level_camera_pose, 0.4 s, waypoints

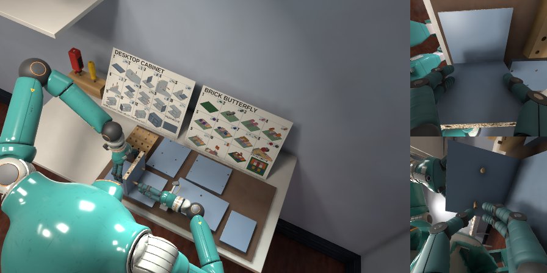R -91 1193 590, -91 4 41, 14 97 22, 13, tips 0 -16 146, 12 15 147, -12 14 147. L -149 1177 657, 22 97 -9, 49 -3 87, 88, tips 0 54 145, 12 -51 147, -12 -52 146. Base. Camera 1284, 11 80 58, 99 -13 0
R477798398409504541514597522013t500500500i500500500m500500500 L463794414522597491549497587088t500500500i500500500m500500500 B500500500

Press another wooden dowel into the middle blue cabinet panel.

R477800399410507542517596521013m500500499 L463794414522597490550498587088t500499500i500499500m500500501 B499500500
